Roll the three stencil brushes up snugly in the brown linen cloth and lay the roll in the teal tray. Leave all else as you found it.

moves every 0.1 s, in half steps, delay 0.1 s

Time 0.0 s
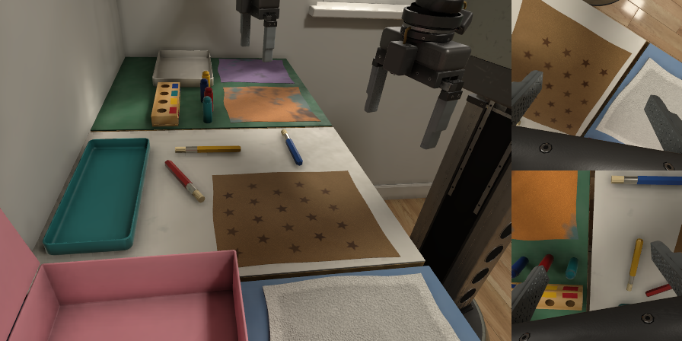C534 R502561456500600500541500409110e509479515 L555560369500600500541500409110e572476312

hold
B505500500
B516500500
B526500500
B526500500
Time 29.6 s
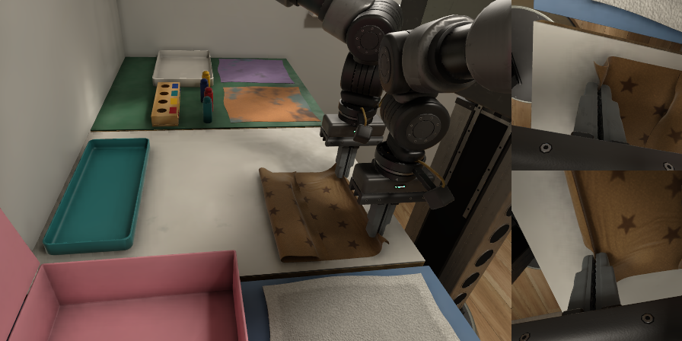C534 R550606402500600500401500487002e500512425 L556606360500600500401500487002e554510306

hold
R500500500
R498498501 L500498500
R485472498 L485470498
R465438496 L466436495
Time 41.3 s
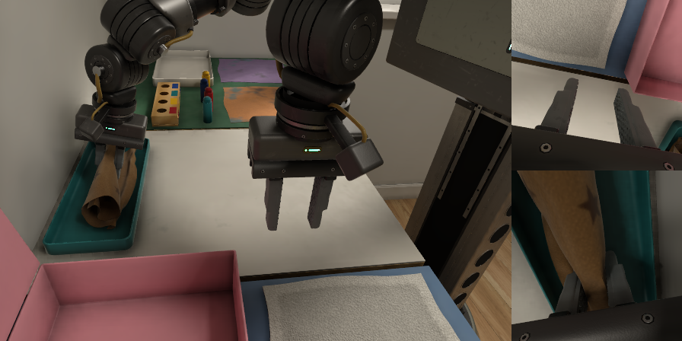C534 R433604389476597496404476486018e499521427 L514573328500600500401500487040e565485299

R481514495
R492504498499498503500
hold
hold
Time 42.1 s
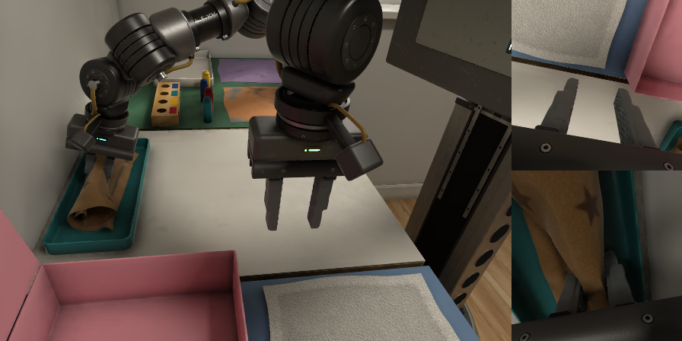C534 R429607388473596496405472486020e503528423 L514573328500600500401500487040e565485299

R529490505502502487500
R532490506501502490500
R534488505502500492500
R535478507500500493500
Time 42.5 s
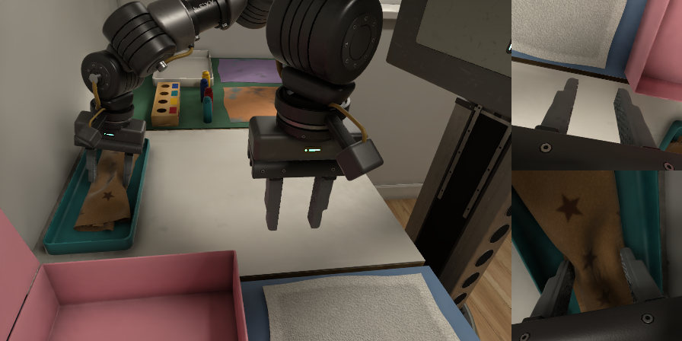C534 R435606389481598497403481486050e501523424 L514573328500600500401500487040e565485299

R535470507501500494500
R531452504
R533438503
R544420506
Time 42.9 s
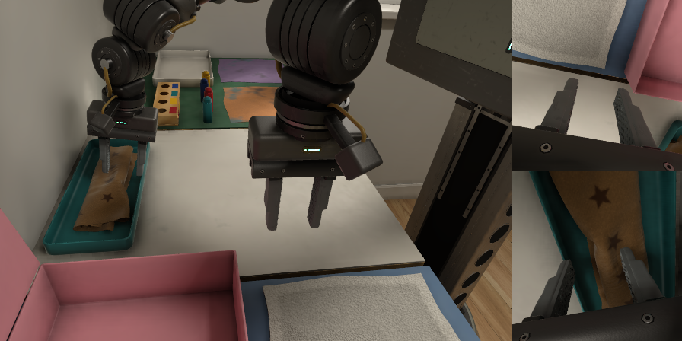C534 R443597390484599498402484486050e495509435 L514573328500600500401500487040e565485299

R560410510
R568402512499500498500
R566408511e501420544
R542444507e505448523
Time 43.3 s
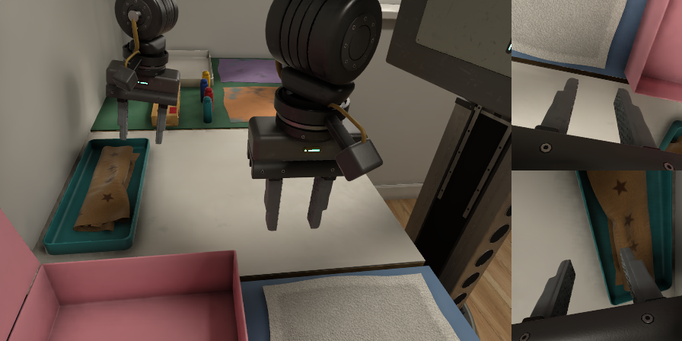C534 R454580391484599498402484486050e492496445 L514573328500600500401500487040e565485299

R515482502e503482505
R502502499e502496496
Re502496496
hold
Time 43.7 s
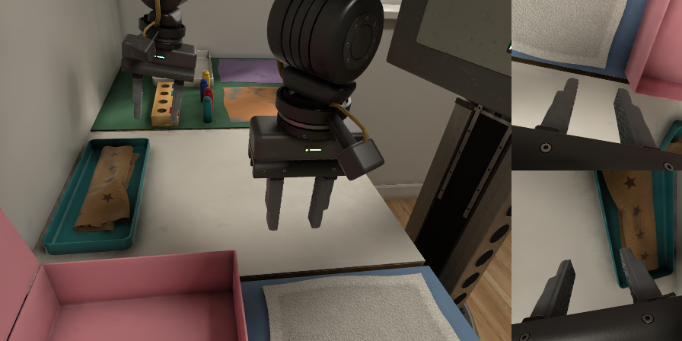C534 R459573392484599498402484486050e493489448 L514573328500600500401500487040e565485299

hold
hold
hold
hold
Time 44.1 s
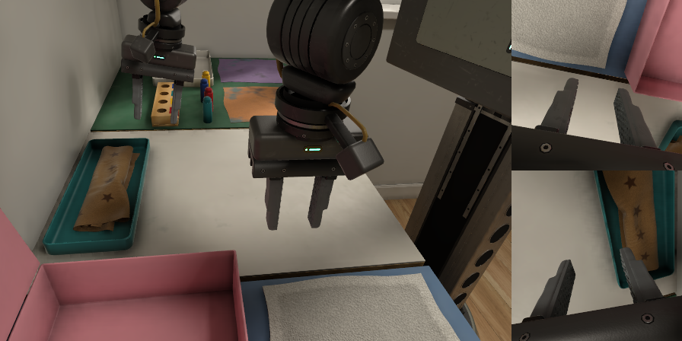C534 R459573392485599498402484486050e493489448 L514573328500600500401500487040e565485299

hold
hold
hold
hold
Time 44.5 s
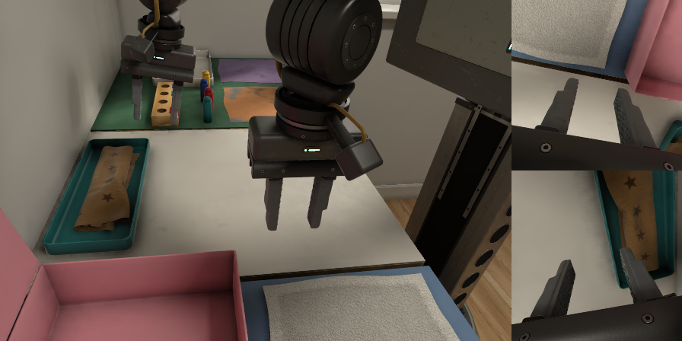C534 R459573392485599498402485486050e493489448 L514573328500600500401500487040e565485299

hold
hold
hold
hold
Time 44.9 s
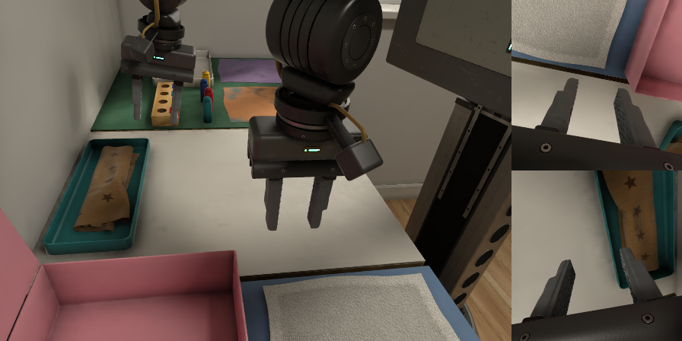C534 R459573392485599498402485486050e493489448 L514573328500600500401500487040e565485299

done
